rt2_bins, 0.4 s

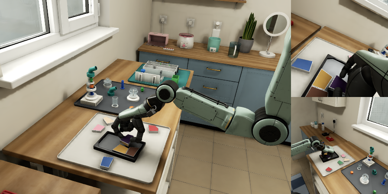R 520 181 855, -4 18 -98, 97 22 0, 17, tips 22 31 129, 23 80 131, 8 54 76, -14 52 67. Camera 12 751 1450, 53 -71 -46, -78 -63 6

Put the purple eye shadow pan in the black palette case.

0 126 130 123 128 128 128 251 128 128 128 128 128 128 128 128 128 128 128 128
